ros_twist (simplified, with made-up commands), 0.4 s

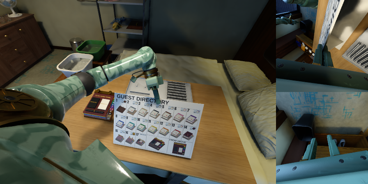R 23 -443 596, 10 -41 -91, 79 59 -18, 30. L 455 221 1039, -24 -55 -80, 77 39 -50, 3. Base. Head 39 46. Camera 93 51 1502, 54 44 -72, 63 -78 0

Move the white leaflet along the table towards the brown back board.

right_twist: {linear: {x: 0.000, y: 0.000, z: 0.000}, angular: {x: 0.00, y: 0.00, z: 0.00}}
right_gripper: {position: 0.030}
left_twist: {linear: {x: 0.001, y: 0.005, z: -0.003}, angular: {x: 0.00, y: 0.00, z: 0.00}}
left_gripper: {position: 0.000}
cmd_vel: {linear: {x: 0.000, y: 0.000}, angular: {z: 0.000}}
head: {pan: 0.00, tilt: 0.00}
